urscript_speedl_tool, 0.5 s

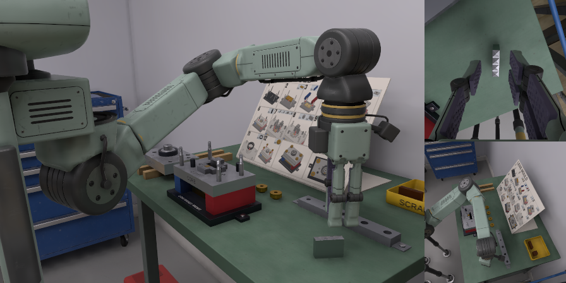R 193 252 529, 0 100 1, 4 1 -100, 36. Base. Camera 1188, -1 24 97, 100 4 0

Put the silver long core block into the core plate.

speedl(in_tool([0.002, 0.002, 0.063, -0.01, 0.00, 0.03]), a=5)
rq_move(179)
set_base([0.000, 0.000, 0.000])
